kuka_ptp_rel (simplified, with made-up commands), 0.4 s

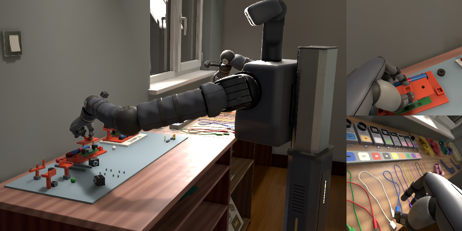R joints 64 66 -45 93 47 -92 49, 572 -498 211, -4 -8 -100, 81 -59 1, 13, tips 15 27 124, 15 66 126, 7 44 74, -10 40 66, -22 39 60. L joints 68 42 -67 69 64 -46 51, 733 251 94, 13 -43 -89, -97 -25 -2, 4, tips 19 -34 124, 19 -60 126, 7 -45 63, -10 -42 56, -22 -42 51. Torso joints 608. Base. Camera -587 1343 551, 61 -77 -21, -78 -62 2

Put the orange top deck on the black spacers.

R: GRIP(12.0)
L: PTP_REL {A1 -0.77, A2 -0.25, A3 -0.04, A4 -0.52, A5 -0.27, A6 1.00, A7 -0.51}
L: GRIP(0.0)
